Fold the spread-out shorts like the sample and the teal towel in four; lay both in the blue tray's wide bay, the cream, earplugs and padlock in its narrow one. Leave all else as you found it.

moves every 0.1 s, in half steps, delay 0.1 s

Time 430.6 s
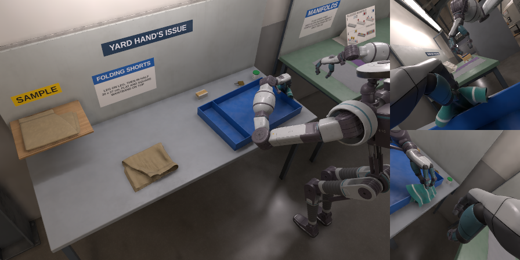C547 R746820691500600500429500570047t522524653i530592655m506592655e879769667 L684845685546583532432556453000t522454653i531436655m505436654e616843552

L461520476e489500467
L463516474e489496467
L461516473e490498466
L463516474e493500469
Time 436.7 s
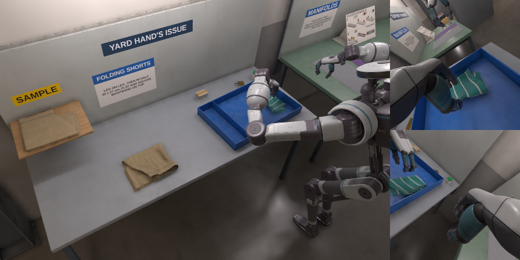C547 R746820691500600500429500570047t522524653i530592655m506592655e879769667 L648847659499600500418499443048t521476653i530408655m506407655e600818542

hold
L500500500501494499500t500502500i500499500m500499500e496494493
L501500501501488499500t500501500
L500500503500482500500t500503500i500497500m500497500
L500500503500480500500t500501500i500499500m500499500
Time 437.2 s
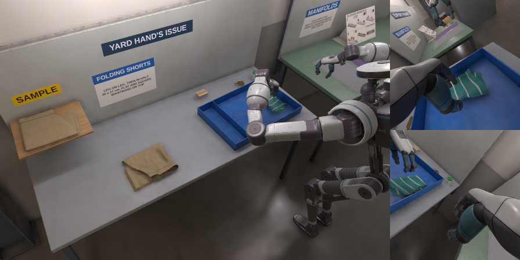C547 R746820691501600500429501570047t522524653i530592655m506592655e879769667 L648848660500600500420500440051t521478653i530406655m506406655e600818541

L498500504500478500500t500504500i500496500m500496500
L501502504501476499500t500501500i500499500m500499500
L500502506501476499500t500505500i500496500m500496500
L501502504501474499500t501501500i500499500m500499500
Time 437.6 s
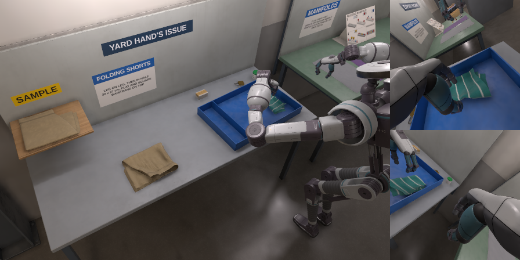C547 R746820691500600500429500570047t522524653i530592655m506592655e879769667 L648848660500600500430500429057t521480653i530403655m506403655e599818539

L500500506501472501500t501504500i500496500m500496500
L501502504500472500500t500501500i500499500m500499500
L501504504501470499500t500504500i500496500m500496500
L501504504501470499500t500501500i500499500m500499500
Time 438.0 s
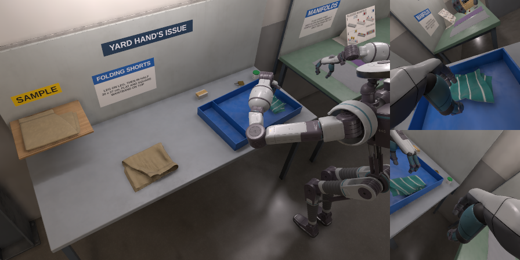C547 R746820691500600500429500570047t522524653i530592655m506592655e879769667 L648848661500600500445500417063t521483653i530400655m505400655e599818537

L501504504503468500500t500504500i500496500m500496500
L503504506500468500500t500501500i500499500m500499500
L503508506500466500500t500505500i500496500m500496500
L503506506500466500500t500501500i500499500m500499500e501504499
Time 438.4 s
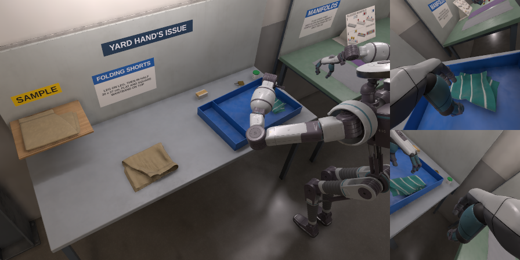C547 R745820691500600500429500570047t522524653i530592655m506592655e879769667 L648849662500600501464501407068t521486653i530397655m505397655e599819535

L504508504503466500500t500504500i500496500m500496500
L504506504503466500500t500501500i500499500m500499500
L506510503500464500500t500505500i500496500m500496500
L504508504500464500500t500502500i500499500m500499500
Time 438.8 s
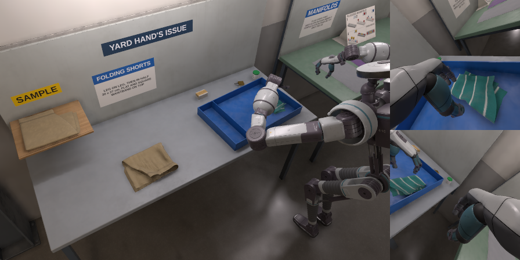C547 R746820691501600500429501570047t522524653i530592655m506592655e879768667 L649850663500600502488502401074t521489653i530394655m505394655e600821535

L504510504500464500500t500505500i500496500m500496500
L504510504500466500500t500501500i500499500m500499500
L507510505500468500500t500504500i500495500m500495500e509512519
L508512503500470500500t500501500i500498500m500498500
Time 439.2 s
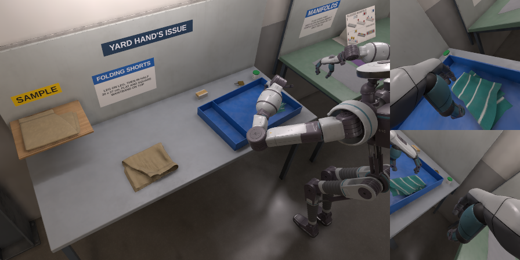C547 R746820691501600500429501570047t522524653i530592655m506592655e879768667 L649852664500600502513502401081t521493653i530391655m505391655e602825537

L507516505501470501500t500505500i500495500m500495500
L507520505499472501500t500502500i500499500m500499500
L507522505499472501500t500505500i500496500m500496500
L504522504499474501500t500502500i500498500m501498500
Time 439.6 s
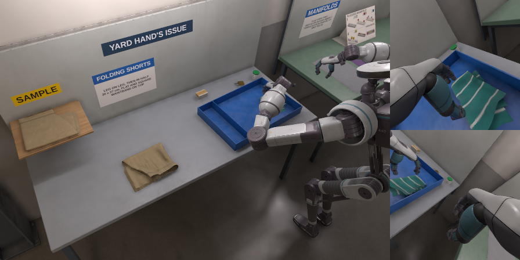C547 R746820691501600500429501570047t522524653i530592655m506592655e879768667 L651855665500600502533502406089t521496653i530387655m505387655e604828541

L503524503500480500500t500505500i500495500m501495500
L501522501500488500500t500507500i500493500m500493500
L501522499t500510500i500490500m500490500
L501520499499498501500t500510499i500490500m500490500
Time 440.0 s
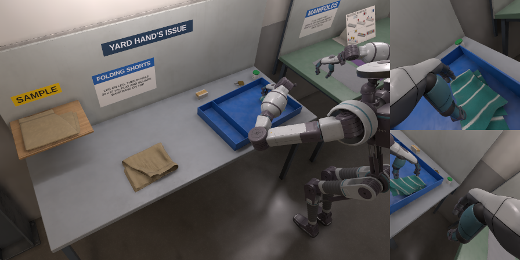C547 R746820691501600500429501570047t522524653i530592655m506592655e879768667 L651859666500600502547502412099t521502653i530382655m506382655e607832544

L500520500
L499518501
L500518500e499502496
L500518500
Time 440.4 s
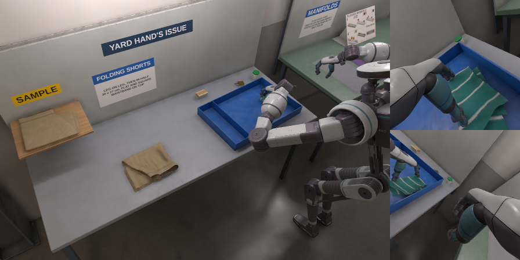C547 R746820691501600500429500570047t522524653i530592655m506592655e879768667 L651863666499600501548502412118t521511653i530373655m506373655e608834543

L500518500
L500516500
hold
hold
